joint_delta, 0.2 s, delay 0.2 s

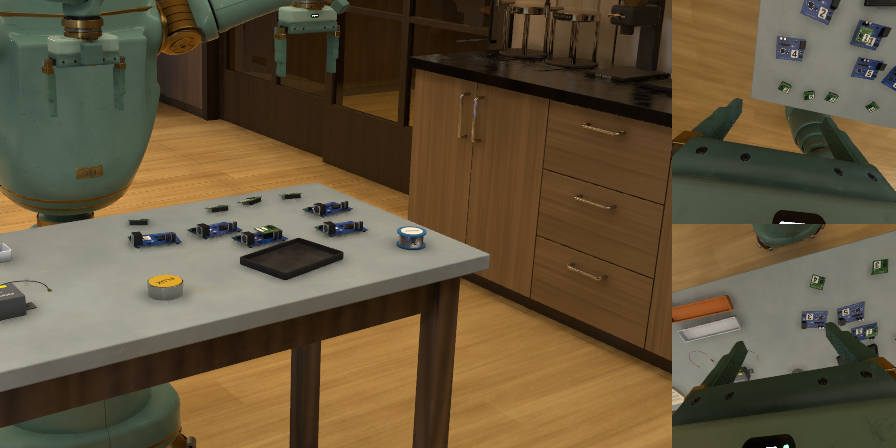R joints 128 32 -100 105 -101 108 -144, 459 -121 243, 0 0 -100, 0 100 0, 110. L joints 142 62 -113 104 155 -124 83, 455 344 275, 0 0 -100, 0 -100 0, 110. Torso joints 263. Camera 2088 -771 594, -77 56 -31, 58 81 3

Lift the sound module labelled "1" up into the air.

R490496503488503495511500 L486488509496491516489448
